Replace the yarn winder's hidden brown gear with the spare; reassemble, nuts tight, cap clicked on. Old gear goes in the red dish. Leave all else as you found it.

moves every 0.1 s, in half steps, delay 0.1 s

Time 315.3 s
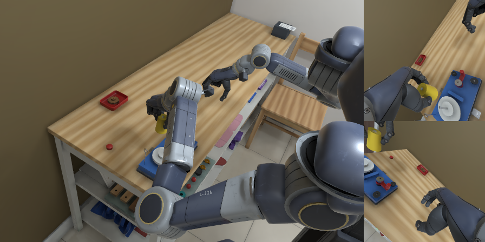C542 R557665470500600500407500537045t515517624i524577625m506577625r490540566l478539559e656632447 L509659416500600501547501412029t515475624i524431626m506431625r490459557l478458551e510637320

L522512460r500498499
L510524483
L502516495
L499506498
hold
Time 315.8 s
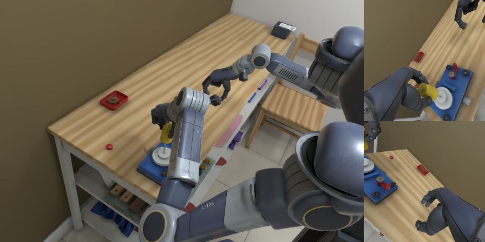C542 R557665470500600500407500537045t515517624i524577625m506577625r490540566l478539559e656632447 L511663411500600500547500412029t515475624i524431626m506431625r490457556l478458551e512640316

hold
L503498497
L503500497
L502502499499500498500
L501506497
L501508497
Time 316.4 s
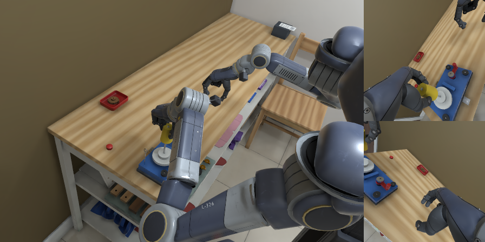C542 R557665470500600500407500537045t515517624i524577625m506577625r490540566l478539559e656632447 L512663411501600499547499412029t515475624i524431626m506431625r490457556l478458551e512641316

L501508497
L501508497
L501508497
L501508497
L501508497
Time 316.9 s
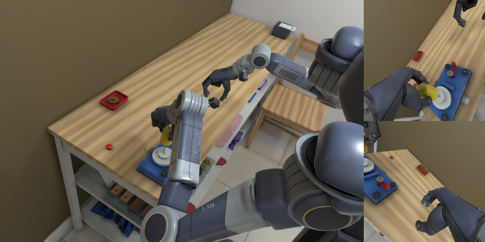C542 R557665470500600500407500537045t515517624i524577625m506577625r490540566l478539559e656632447 L512666411501600499547499412029t515475624i524431626m506431625r490457556l478458551e514642315

L501510497
L501510497
L501508497
L503508497
L503508497
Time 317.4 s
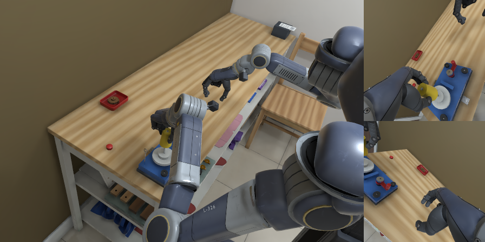C542 R557665470500600500407500537045t515517624i524577625m506577625r490540566l478539559e656632447 L512669411501600499547499412029t515475624i524431626m506431625r490457556l478458551e515643314

L501508497
L501508497
L501508497
L501510497
L501510497
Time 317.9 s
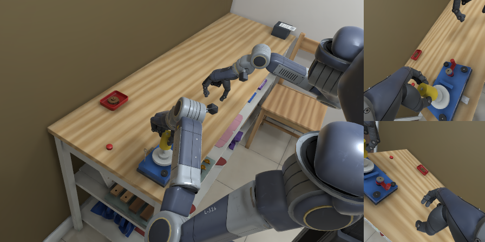C542 R557665470500600500407500537045t515517624i524577625m506577625r490540566l478539559e656632447 L512671411501600499547499412029t515475624i524431626m506431625r490457556l478458551e516644313

L501508497
L501508497
L501508497
L501508497
L501510497
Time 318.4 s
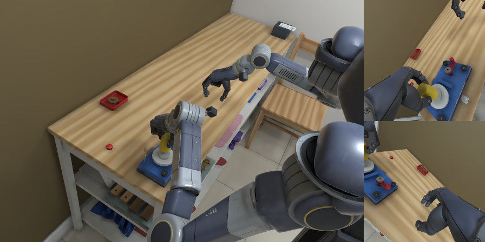C542 R557665470500600500407500537045t515517624i524577625m506577625r490540566l478539559e656632447 L512674411501600499547499412029t515475624i524431626m506431625r490457556l478458551e517645313

L501510497
L502508499
L502506499
L501508497
L501510497
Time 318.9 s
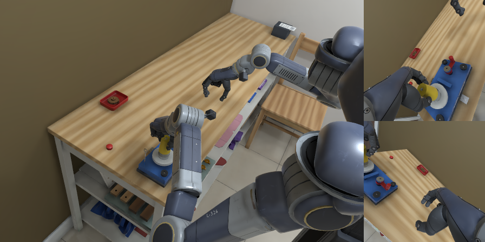C542 R557665470500600500407500537045t515517624i524577625m506577625r490540566l478539559e656632447 L512677411501600499547499412029t514475624i524432625m506431625r490457556l478458551e518646312

L501508497
L501508497
L501510497
L501508497
L503508497e498498496
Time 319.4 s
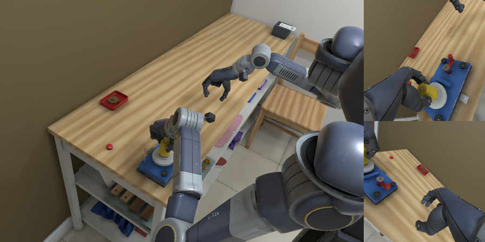C542 R557665470500600500407500537045t515517624i524577625m506577625r490540566l478539559e656632447 L512680411501600499547499412029t514475624i524432625m506431625r490457556l478458551e520647312

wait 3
Lt501491498i499505499m500504499
Lt500499500i500500501m500501500
Lt500502500i500498500m500498500
Lt500503500i500497500m500497500
Lt500503500i500496499m500496500
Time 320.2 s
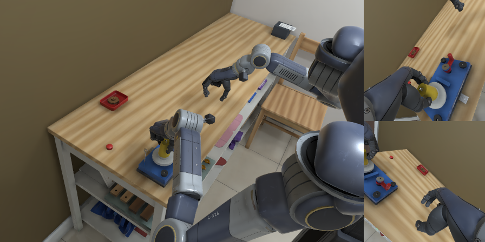C542 R557665470500600500407500537045t515517624i524577625m506577625r490540566l478539559e656632447 L512680411501600499547499412032t514477625i524430626m506430625r490457556l478458551e519647311

Lt500506500i500494500m500494500r500501502l500501501
Lt501505500r500503503l501503503
L499498498r500501505l500501504
Lt501501500r500501503l500501503
Lr500500502l500499504
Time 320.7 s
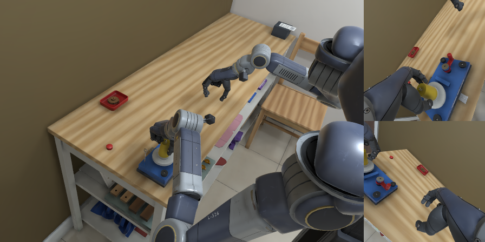C542 R557665470500600500407500537045t515517624i524577625m506577625r490540566l478539559e656632447 L512681411501600499547499412044t515483625i524424626m506423625r490459560l478460554e519647311

L499486498r500499504l501501504
L497462499r500499504l501501504
L490442502
L475430507500498500500r500501501
L453444511500496500500r500501501
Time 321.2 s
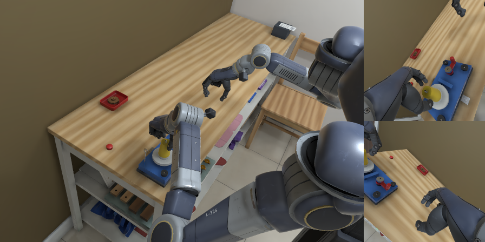C542 R557665470500600500407500537045t515517624i524577625m506577625r490540566l478539559e656632447 L510671412501600499547499412045t515483625i524424626m506423625r490458565l479461559e514642315

L429480522501492502500e469468520
L413512526501490502500r500501501
L411530525502490499500
L419544524502492499500
L426558521501492502500
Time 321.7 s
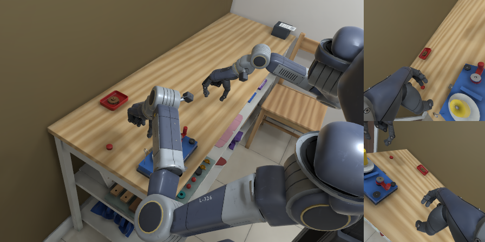C542 R557665470500600500407500537045t515517624i524577625m506577625r490540566l478539559e656632447 L488671419501600499554499416045t515483625i524424626m506423625r490460566l479461559e509636321

L430564519501492502500
L432568518501494502500e498488531
L432568518501494502500e499484538
L434566519503492501500e503484549
L445562515503494501500
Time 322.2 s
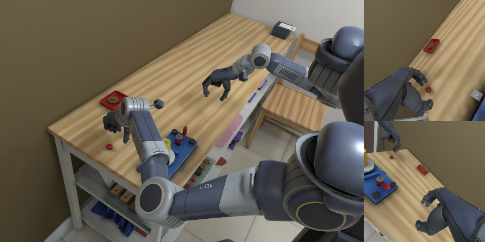C542 R557665470500600500407500537045t515517624i524577625m506577625r490540566l478539559e656632447 L469689425501600499559499420045t515483625i524424626m506423625r490460566l479461559e509633331

L463554509502496504500
L480538504
L493516499
hold
hold
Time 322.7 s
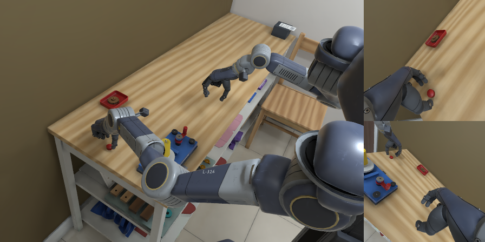C542 R557665470500600500407500537045t515517624i524577625m506577625r490540566l478539559e656632447 L461699428500600500562500421045t515483625i524424626m506423625r490460566l479461559e511631338

L501500497
hold
hold
L503510497t500497500i500502500m500501500
L502522495500498500500t500492499i500505499m500504499r500500499l500500499
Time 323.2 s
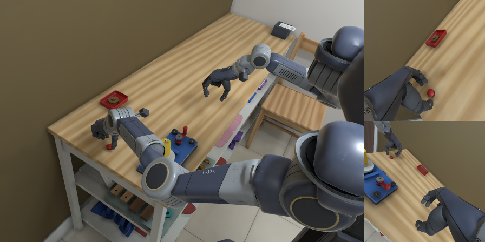C542 R557665470500600500407500537045t515517624i524577625m506577625r490540566l478539559e656632447 L461700428500600500562500421045t515483625i524424626m506423625r490460566l479461559e511632338

L502524495t500497500i500502500m500501500r499500500l500499500
L503518497t500492498i500505499m500504499r500500499l500500499
L501510497t500502500i500499500m500501500r500500501l500500501
Li500499500
hold
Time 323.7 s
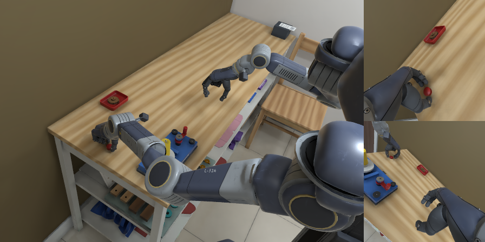C542 R557665470500600500407500537045t515517624i524577625m506577625r490540566l478539559e656632447 L461705427500600500562500422034t515477624i524428625m506427625r490460566l478461559e513632340

hold
Lt500497500i500504500m500503500
Lt500496500i500505500m500504500
Li500505500
Lt500497500i500505500m500504500
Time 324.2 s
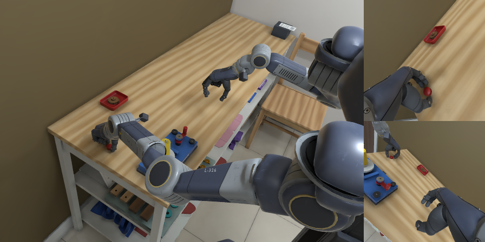C542 R557665470500600500407500537045t515517624i524577625m506577625r490540566l478539559e656632447 L461705427500600500562500422030t515476624i524431625m506430625r490460566l478461560e513632340

Lt500497500i500505500m500504500
Lt500497500i500505500
Lt500497500i500505500m500504500
Lt500497500i500505500m500504500
Lt500497500i500505500
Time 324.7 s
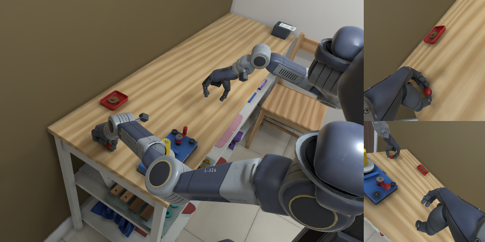C542 R557665470500600500407500537045t515517624i524577625m506577625r490540566l478539559e656632447 L461705427500600500562500422020t515472624i524438626m506436625r490460566l478461560e513632340

Lt500501501i500501500m500504501
Lt500501500m500504500
Lm500504500
Lt500496499i500502499m500500499
Lt501490498i499505499m500502499r500500499l501500499
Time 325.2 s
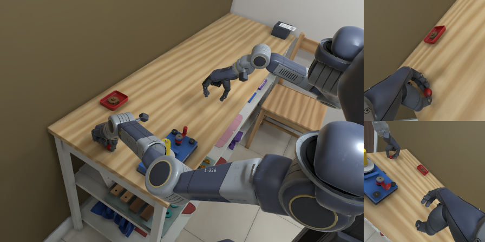C542 R557665470500600500407500537045t515517624i524577625m506577625r490540566l478539559e656632447 L461705427500600500562500422019t515474624i524439625m506440625r490460566l478461560e513632340

Lt501489498r500500497l501500497
Lt501489498i499506499m500504499
L503496497i499506498m500505498r500500497l501500497
L505478496i499507498r500500497l501500497
L512456493t501489497
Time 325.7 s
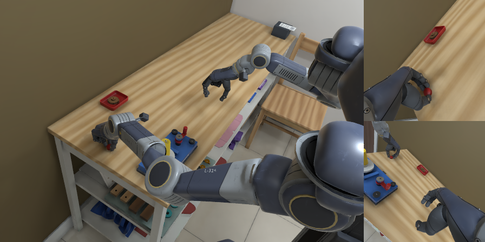C542 R557665470500600500407500537045t515517624i524577625m506577625r490540566l478539559e656632447 L462703427500600500562500422016t515471625i524440626m506440625r490460562l479461556e512632339

L531442487500504500500r500500497l500500498
L555436481500506500500t501488497m500505498r500500497l500500498e488512446
L569432477500506500500t501486496i498507497m500506498l500500498
L572430476499508498500t501485496i498508497r500499498l500499498
L571430474499508498500r500499498
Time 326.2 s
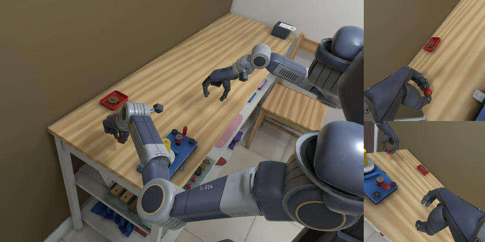C542 R557665470500600500407500537045t515517624i524577625m506577625r490540566l478539559e656632447 L476685423499600500558500419016t515471624i524440625m506440625r490460558l479461553e510636325

L572432476499508498500
L574432475499508498500r499499499l500499499e496502476
L578436473499508498500
L583446471500508500500
L588460471498510501500r500498499l500499499
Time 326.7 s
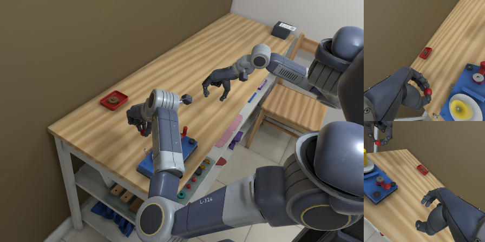C542 R557665470500600500407500537045t515517624i524577625m506577625r490540566l478539559e656632447 L497668416499600501552501415015t515471624i524441625m506440625r490459557l478459551e511639317

L580478473497510499500e509510490
L569496477499508498500e511512489
L542512486
L518524492
L505518496
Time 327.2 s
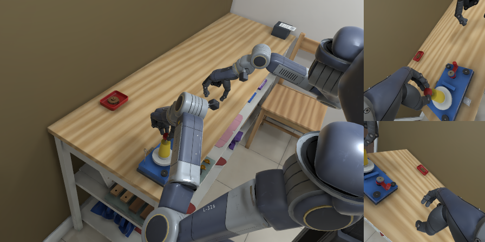C542 R557665470500600500407500537045t515517624i524577625m506577625r490540566l478539559e656632447 L512668411500600500548500412015t515471624i524441625m506440625r490457556l478458551e515643314

hold
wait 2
L500500500
L497502499
L497504499
L499506498
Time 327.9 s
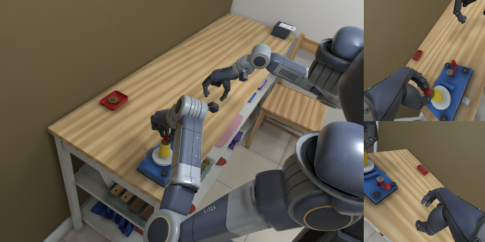C542 R557665470500600500407500537045t515517624i524577625m506577625r490540566l478539559e656632447 L511669411500600500548500412015t515471624i524441625m506440625r490457556l478458551e515643314

L501508497
L501508497
L501510497
hold
hold
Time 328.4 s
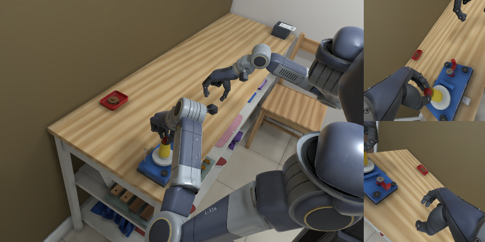C542 R557665470500600500407500537045t515517624i524577625m506577625r490540566l478539559e656632447 L511671411500600500547500412015t515471625i524441625m506440625r490457556l478458551e516644314

Lt502489497i499506498m500504498
Lt501496499i500502499m500502499
Lt500501500i500499500m500499500
Lt500502500i500498500m500498500
Lt500503500i500497500m500496500
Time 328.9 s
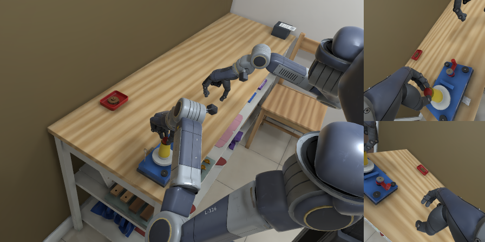C542 R557665470500600500407500537045t515517624i524577625m506577625r490540566l478539559e656632447 L511671412500600500547500412018t515473625i524439625m506439625r490457556l478458551e516644314

Lt500504500i500496500m500495500
Lt500505500i500492500m500492500r500502504l500502504
Lt500502500r500501504l500501503
Lr500502507l501502506
Lt500499500l501501503
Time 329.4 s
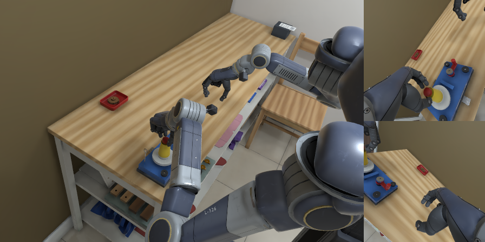C542 R557665470500600500407500537045t515517624i524577625m506577625r490540566l478539559e656632447 L511671411500600500548500412032t515477625i524431625m506431625r490459559l478460554e516644314

L501496497r500500503l500500502
L500482496r500500502l500500502
L502470495498500501500r500500502l501501502
L503476497l501501503
Lr500500502
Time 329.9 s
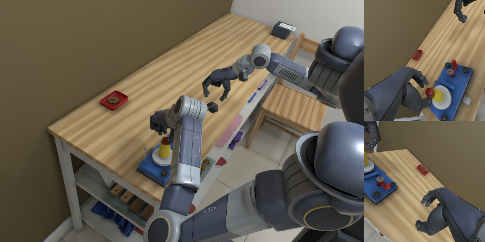C542 R557665470500600500407500537045t515517624i524577625m506577625r490540566l478539559e656632447 L511667411500600499548500412031t515477625i524430625m506430625r490459565l479461558e514642315

hold
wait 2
Lt500495500i500504500m500504500
Lt500494500i500505500m500505500
Lt500494500i500505500
Lt500495500i500505500m500505500
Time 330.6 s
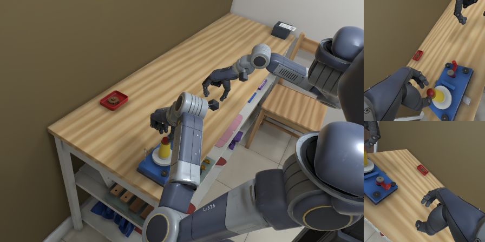C542 R557665470500600500407500537045t515517624i524577625m506577625r490540566l478539559e656632447 L511667411500600499548499412023t515472625i524434625m506434625r490459566l479461560e514642315

Lt500495500i500505500m500505500
Lt500495500i500505500m500505500
Lt500495500i500506500m500505500
Lt500495500i500506500m500505500
Lt500495500i500506500m500505500
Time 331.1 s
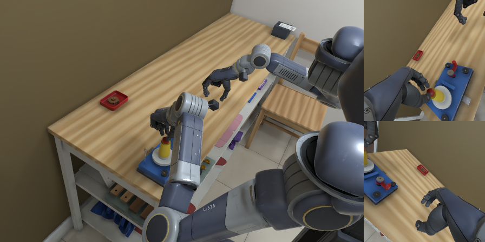C542 R557665470500600500407500537045t515517624i524577625m506577625r490540566l478539559e656632447 L511667411500600499548499412008t515465625i524442626m506441625r490459566l479461560e514642315

Lt500495500i500506500m500505500
Lt500494500i500505500m500505500
L501504497t500494498i499504499m500503499
L501508497t502478491i497512495m499510495r500500498l500499498
L500510496t505462478i494520490m498518489r500500497l501500497
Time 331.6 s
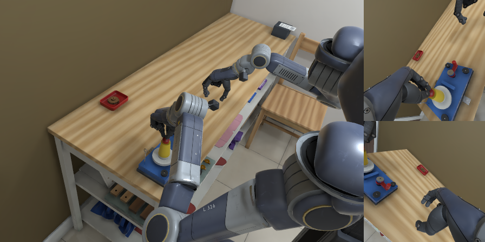C542 R557665470500600500407500537045t515517624i524577625m506577625r490540566l478539559e656632447 L511668411500600499548499412000t515458624i524449626m506448625r490459566l479461560e515643315

L500510496t505469483i495516492m498515491r500500497l501500497
L501512497t503479490i496511495m499510495r500500497l501499497
L501516497t506466478i494519490m498517489r500500497l501500497
L500520496t508457467i492525485m497522484r500500497l500500498
L500524496r500500497l500500498
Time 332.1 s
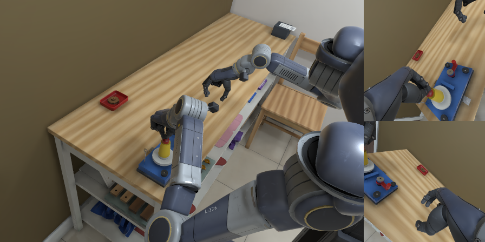C542 R557665470500600500407500537045t515517624i524577625m506577625r490540566l478539559e656632447 L511669411499600500547500412000t515451622i524450625m506450624r490459561l480461555e515644314

L498532496497500499500t508459468m498522485l500500498
L499536494t508460469m498521486r500499497l500499498e505506491
L499538494t507464475i493521488m498519488e506506493
L498536494
L498524494r499499499l500499499
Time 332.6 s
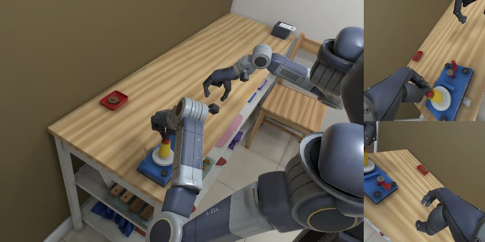C542 R557665470500600500407500537045t515517624i524577625m506577625r490540566l478539559e656632447 L512669412499600502547502412000t515450621i524451625m506451623r490459558l479460552e515643313

L498510494
L498496494t506465476i493520489m498518489
L499484494t506467477r500499500
L500482496t506468479i494518490m498517490
Ll500500501
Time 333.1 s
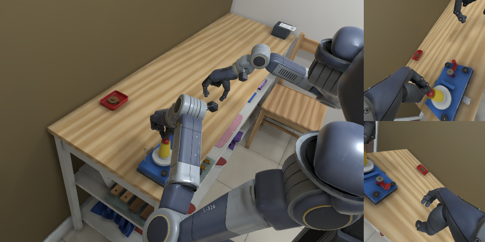C542 R556665470500600500407500537045t515517624i524577625m506577625r490540566l478539559e656632448 L511668411500600499547499412000t515450622i524451625m506450624r490458557l478459551e514642315

hold
Lt506468479
hold
Li494519490m498517489
Lt506467478
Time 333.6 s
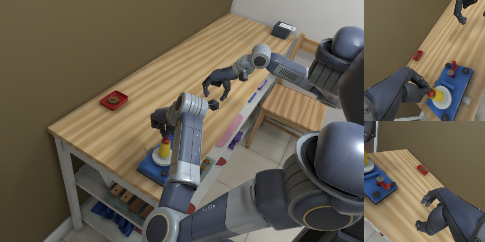C542 R557665470500600500407500537045t515517624i524577625m506577625r490540566l478539559e656632447 L511667411500600499547499412000t515450622i523451625m506450624r490457557l478459552e514642315

L500500496t504472482i496515492m498514491r500499498l500499498
Lt502479487i497511495m498511494
L501500497t501484490i499509496m498508496r500499498l500499498
Lt500491493i499506498m496504498r500499498l500499498
Lt498496496i498501500m496502500r500499498
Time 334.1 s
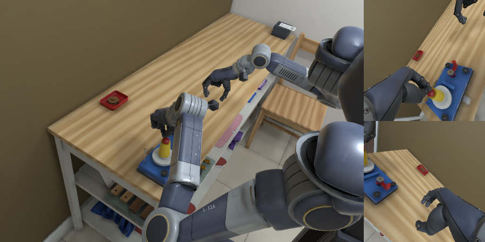C542 R557665470500600500407500537045t515517624i524577625m506577625r490540566l478539559e656632447 L511667411500600499547499412000t515449620i526453624m504451624r490456555l478458550e514642315

L498492490t499501499i499498501m500498501r500500499
L492478477500498500500t499516502i502488503m501486503r500501501l500501501
L482470458500494500500t498532503i503474503m499473503r500502506l501502506
L473470436500490500500t498537503i502471502m499473503r500503510l502504510e502502454
L468472420502490499500m501480500e507504440
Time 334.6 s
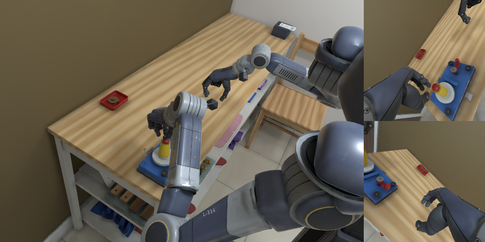C542 R557665470500600500407500537045t515517624i524577625m506577625r490540566l478539559e656632447 L507662403500600499551499414033t513476623i528429628m503428627r490459560l478460554e514642309

L466472415502488499500t500511500i498490498m502491499r500501505e515506437
L466472415500488500500t501503501i497497498
L467472418498490501500t501500501r500500502l500500501
L471476427500490500500m501501500
L478480442500492500500i499500500
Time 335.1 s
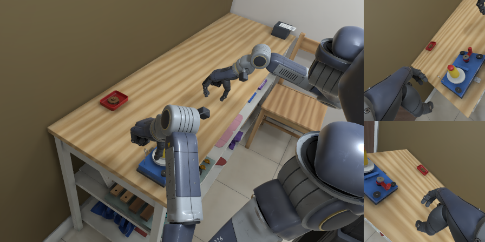C542 R557665470500600500407500537045t515517624i524577625m506577625r490540566l478539559e656632447 L498654380500600501560501420053t514487623i525420626m505419626r490460566l479461559e520644293

L486488462t501499501
L493496483497498499500
L498498496t501499501i499501499m500501499
hold
hold
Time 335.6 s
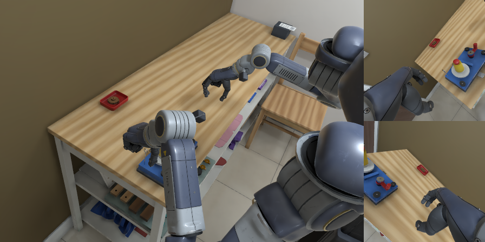C542 R557665470500600500407500537045t515517624i524577625m506577625r490540566l478539559e656632447 L495653376500600500562499421050t515486625i524421625m506421625r490459566l479461560e520644290

hold
hold
hold
hold
hold
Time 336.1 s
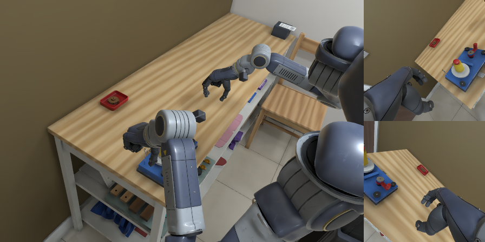C542 R557665470500600500407500537045t515517624i524577625m506577625r490540566l478539559e656632447 L496653376500600499562499421050t515486625i524421625m506421625r490459566l479461560e520644290

hold
hold
hold
hold
hold
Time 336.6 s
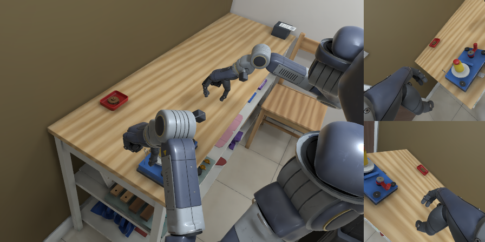C542 R557665470500600500407500537045t515517624i524577625m506577625r490540566l478539559e656632447 L495653376500600499562499421050t515486625i524421625m506421625r490459566l479461560e520644290

done
